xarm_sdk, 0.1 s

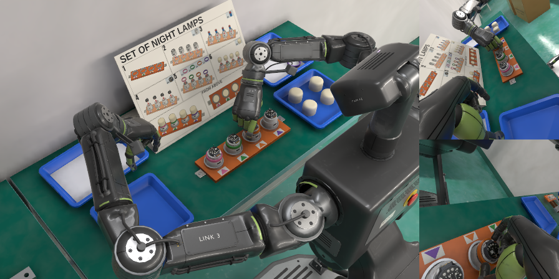R 404 -35 42, -2 0 -100, -58 82 1, 26, tips 17 19 107, 16 74 107, 6 44 64, -10 42 58, -22 41 52. L 431 313 170, -2 -1 -100, -17 98 0, 40, tips 15 -9 124, 15 -84 125, 7 -43 74, -10 -40 66, -22 -39 59. Base. Camera -256 712 1106, 50 -44 -75, -66 -75 0
right.set_servo_cartesian([403.7, -35.5, 42.4, 179.3, -0.9, -144.6])
right.set_gripper_position(227)
right.move_thumb(16.7, 18.6, 106.9)
right.move_index(16.4, 74.1, 107.0)
right.move_middle(6.3, 44.4, 64.5)
right.move_ring(-10.2, 42.1, 57.5)
right.move_little(-21.7, 40.9, 52.4)
left.set_servo_cartesian([431.0, 312.9, 170.5, -179.9, -0.9, -169.9])
left.set_gripper_position(351)
left.move_thumb(15.0, -9.0, 124.4)
left.move_index(15.2, -83.9, 125.1)
left.move_middle(6.6, -43.4, 74.5)
left.move_ring(-9.9, -39.9, 65.8)
left.move_little(-21.6, -38.8, 59.5)
base.move(0.0, 0.0, 0.0)

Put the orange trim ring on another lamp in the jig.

right.set_servo_cartesian([403.9, -35.4, 40.4, 179.3, -0.8, -144.6])
right.set_gripper_position(91)
right.move_thumb(16.3, 22.0, 105.5)
right.move_index(16.7, 69.7, 105.7)
right.move_middle(6.3, 44.6, 65.1)
right.move_ring(-10.6, 41.6, 57.2)
right.move_little(-21.3, 40.8, 52.4)
left.set_servo_cartesian([430.9, 312.8, 170.6, -179.9, -0.9, -169.9])
left.set_gripper_position(349)
left.move_thumb(14.9, -8.5, 124.4)
left.move_index(15.3, -84.1, 125.0)
left.move_middle(6.6, -43.4, 74.6)
left.move_little(-21.4, -38.9, 59.3)
